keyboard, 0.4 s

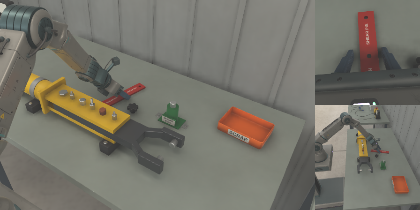R -125 749 1000, 46 77 44, 69 0 -73, 61. Base. Camera 764, 2 63 78, 100 -3 0

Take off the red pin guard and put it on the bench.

> r44 x10
